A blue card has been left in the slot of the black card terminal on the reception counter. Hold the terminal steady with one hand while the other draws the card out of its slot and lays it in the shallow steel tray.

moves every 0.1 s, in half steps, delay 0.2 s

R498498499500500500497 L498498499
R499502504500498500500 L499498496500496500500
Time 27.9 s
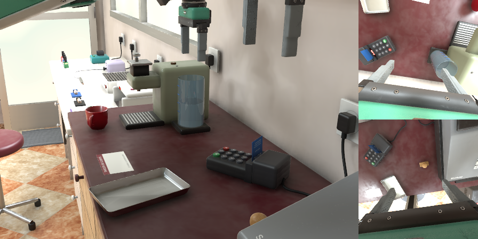C520 R539526416500600500534500406110e499483333 L512549530500600500465500594110e427506567

R499510512502496499495 L501500490499490498500
R500520521502494499500 L505502483497482497500
R502528528503492497492 L507504475495474495500
R504536538503490497500 L511508468493466494500
R504540545505488495491 L512512464491460493500
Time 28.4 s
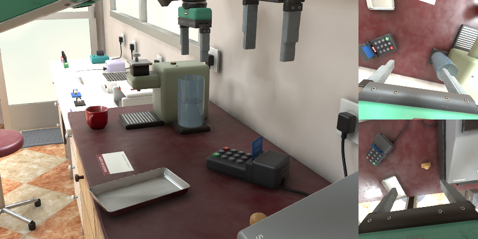C520 R540529419500600501537501407094e500484334 L513550528502600499457502590110e428506567

R506542552505486495500 L514520458490454493500
R507544556505486495492 L515526456488448492500
R506544560505484495500 L515534456488442492500
R506542560505484495491 L516538459485442494500
R508542560506486493500e515518548 L513542460483442495500
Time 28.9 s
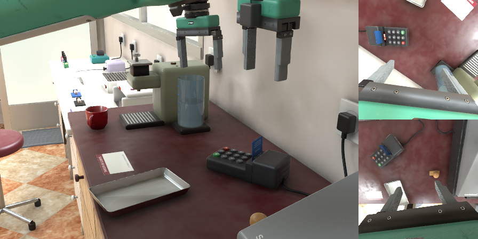C520 R542541432503600505547503412077e505489342 L518555518510599493424512564110e430510565

R508542560506486493492 L512542464481442495500
R506540560506484493500 L512544464481442495500
R505542562504484493491 L512544466480442496500
R508542560504486493500 L513546470480444498500
R508542560504486495492 L512548472477444500500
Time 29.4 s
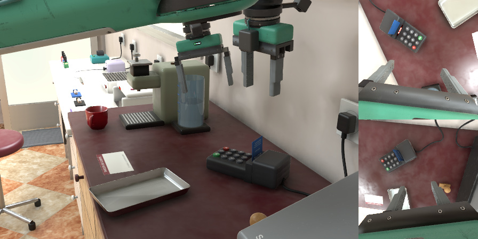C520 R545553448507599510560504420052e508494354 L522567508521597485404523514110e431518564

R509542557506486493500 L510550472475444499500e499534498
R507546556506484493492 L510550474475444501500
R506546554504484493500 L509550476475446501500
R506548554504486493500 L510546478473448501500
R507548550504486493500 L507546481474452503500
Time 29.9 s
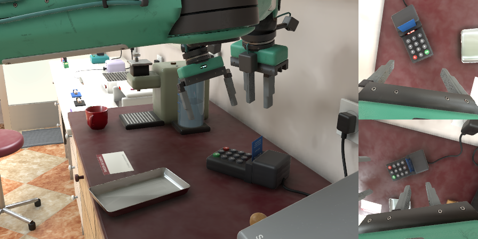C520 R547565464511598515570503429035e511502366 L526581501530593478410519460110e431527564

R506548543504486493500e500528544 L506540485476456504500
R505542535504490493500 L506532487480464503500
R503536526504492495500 L503526488485472502500
R503528518503492497500 L501520490487480502500
R503520511501494496500 L502514494489484501500
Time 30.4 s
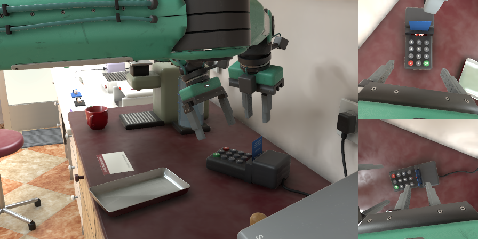C520 R549577476515597520578501438035e511509377 L528592497538588472433505426110e429536563

R500510506 L501508496494490500500
R497504503
hold
hold
hold
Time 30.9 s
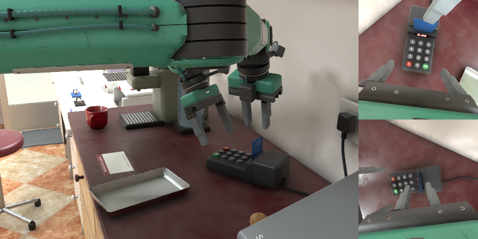C520 R550582479516597521581500441035e511512381 L529595496540586470441500419110e429540562

hold
R499496498
R497494495 L497496497
hold
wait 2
R501504490502498501500 L499512498
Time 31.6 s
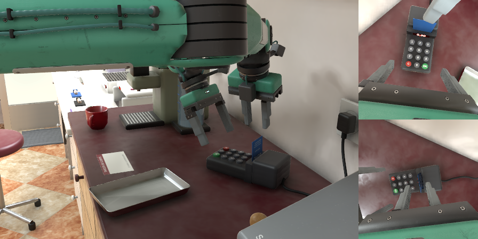C520 R550581478516597521580500441035e511512380 L529594496540586470441500420110e429540563

R505512483502498501493 L501528496502498501500
R506524485 L504542493
R504536493500500500488 L506548493
R502542501 L504546495
R501540504500500500487 L502540494
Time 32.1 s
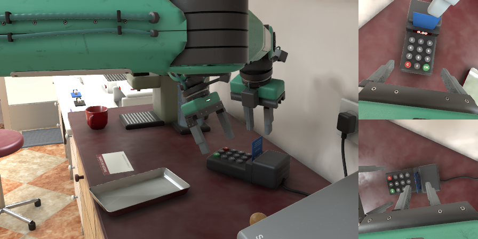C520 R551585476515596522581501441035e511513378 L530601495540587471441500419110e429542561

R499534504 L503528497
R499528502 L501522496500500500465
R500522500
R498516499 L499502498
R498508499
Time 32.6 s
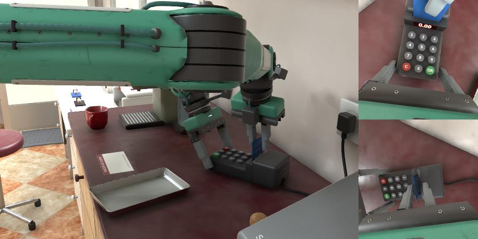C520 R552595477515597521581501441022e511519381 L531610494540587471441500419090e430547558

hold
hold
R499498498500500500478
hold
hold
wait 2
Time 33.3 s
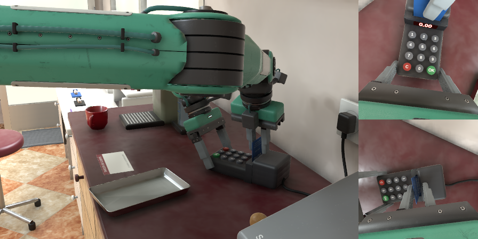C520 R552597477515597521581501441022e510521381 L531610494540587471441500419090e430547558

hold
R499494498
R499478498
R499460498
R499446498
R497442497
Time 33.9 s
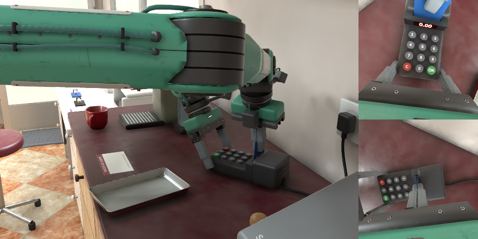C520 R552595477515597521581501441000e511520381 L531610494540587471441500419090e430547558

R498438499
R498442499
R498462499
hold
hold
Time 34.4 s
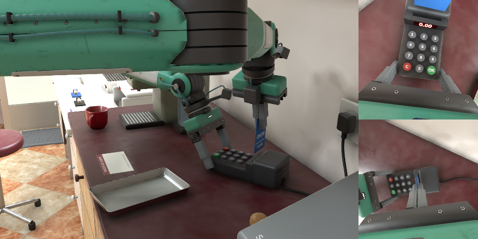C520 R552581477515597521581501441000e511513379 L531610494540587471441500419090e430547558

hold
hold
R483490493501494496500
R466480486501488490500
R446474478500482485500
R429472473501476482500e501468454
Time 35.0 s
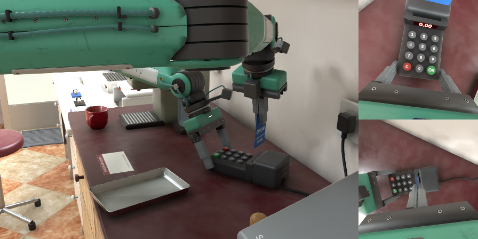C520 R551579477515596522582500443000e511511378 L531610494540587471441500419090e430547558

R413478469500472479500e498468448
R404482466498470477500e497470453
R399492467498468477500e496476457
R397498466497468474500
R398508465495470474500
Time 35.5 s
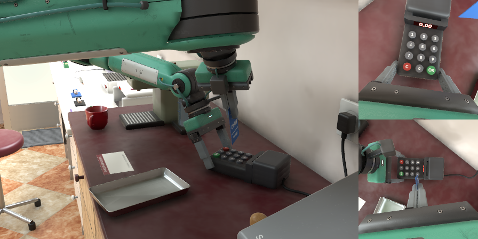C520 R532573470527593526591485462000e511503365 L531610494540587471441500419090e430547558

R400516465495470474500
R403526468495470476500
R405536469493470475500 L499498498500500500500
R411548470493472473500
R416556472493474473500
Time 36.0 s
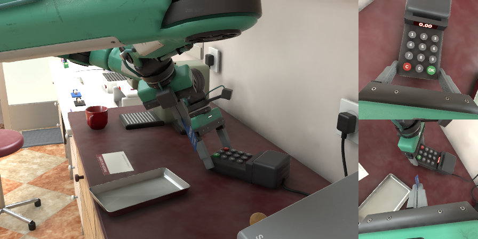C520 R506576462539586533592462489000e510500360 L531610494540587471441500419090e430547558

R431558478493476475500
R447556483491480479500
R464546488494486484500
R477534491497490489500
R489516495
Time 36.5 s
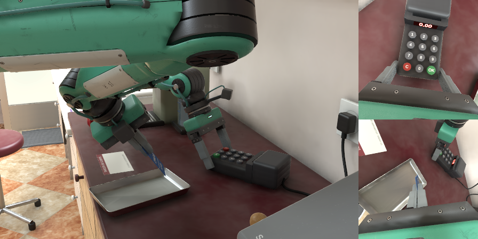C520 R486590455550578537580442513000e511509370 L531610494540587471441500419090e430547558

R495506496498498499500
hold
R498498499
R498500499
R499514502
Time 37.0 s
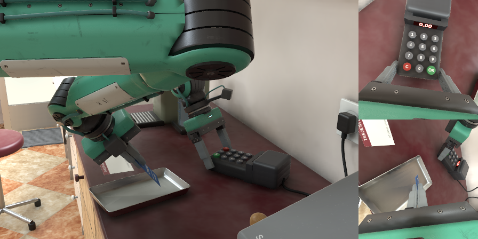C520 R484595454552576538577439518000e511512373 L531610494540587471441500419090e430547558

R499528502500502500500
R499532502
R498526499
R497512497502500499500
R499502498502500499540 L498498499500500500520
